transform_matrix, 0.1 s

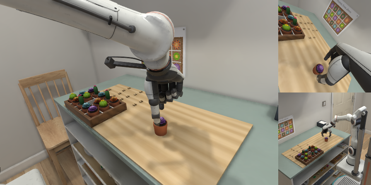R 556 -84 98, 0 0 -100, 87 50 0, 47, tips 21 19 177, 21 113 178, 9 62 105, -14 57 93, -30 55 84. Base. Camera 201 -396 375, 61 70 -39, 72 -68 -10
matrix: -0.499 0.866 0.003 0.556 0.866 0.499 -0.002 -0.084 -0.003 0.001 -1.000 0.098; gripper: 0.047; thumb: 0.021 0.019 0.177; index: 0.021 0.113 0.178; middle: 0.009 0.062 0.105; ring: -0.014 0.057 0.093; little: -0.030 0.055 0.084
base: 0.000 0.000 0.000

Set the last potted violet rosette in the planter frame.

matrix: -0.499 0.867 0.003 0.555 0.867 0.499 -0.001 -0.084 -0.002 0.001 -1.000 0.092; gripper: 0.045; thumb: 0.021 0.022 0.177; index: 0.021 0.111 0.178
